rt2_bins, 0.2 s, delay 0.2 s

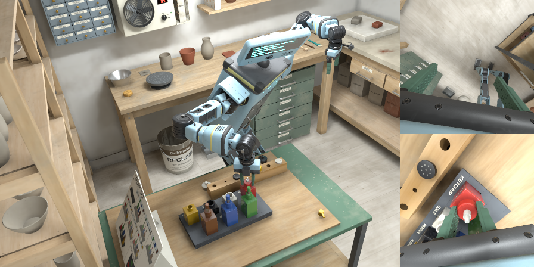R 344 -549 122, 0 0 -100, 91 41 0, 35. L 368 364 278, 0 0 -100, 0 -100 0, 110. Base. Camera 966 -1540 1238, -54 62 -58, 80 60 -10

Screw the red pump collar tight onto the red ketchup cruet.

0 127 128 128 129 128 44 185 128 128 128 128 128 128 0 128 128 128
